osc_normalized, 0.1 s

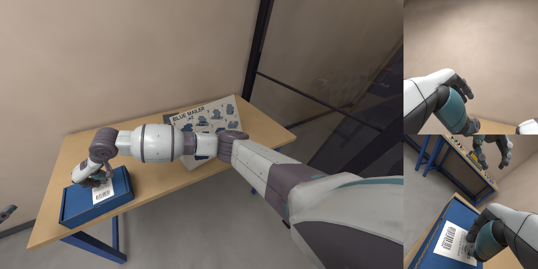R 599 224 98, 20 -1 -98, 10 100 1, 6, tips 21 45 153, 29 70 154, 6 72 154. L 524 417 248, 78 -46 -43, -62 -45 -64, 50, tips 21 -23 153, 30 -93 154, 5 -94 154. Base. Head -25 42. Camera 119 -35 663, 68 -31 -67, -42 -91 0

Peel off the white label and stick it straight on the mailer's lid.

[-0.022, 0.000, 0.061, 0.000, 0.000, 0.000, 0.89, 0.000, 0.000, 0.000, 0.000, 0.000, 0.000, 0.000, 0.000, 0.000, 0.000, 0.000, 0.000, 0.000, 0.000, 0.000, 0.16, 0.000, 0.000, 0.000, 0.000, 0.000, 0.000, 0.000, 0.000, 0.000, 0.000, 0.000, 0.000, 0.000, 0.000]
